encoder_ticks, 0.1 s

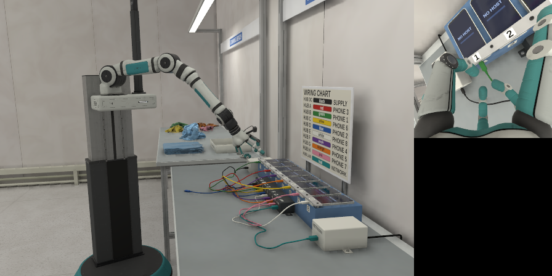R joints -41 74 64 59 18 100, 604 562 982, 22 53 -82, -31 -76 -57, 34, tips 0 -25 133, 112 -37 129, 15 20 133, -15 20 132, -113 -37 129. Torso joints 942. Base. Camera 2058 -526 1366, -86 48 -16, 49 87 -3
1580,2893,2778,2715,2248,3191,34,0,-25,133,112,-37,129,15,20,133,-15,20,132,-113,-37,129,942,0,0,2048

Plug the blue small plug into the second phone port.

1582,2895,2775,2712,2251,3194,34,0,-24,133,112,-37,130,14,20,132,-15,20,132,-113,-37,129,942,9,-2,2048
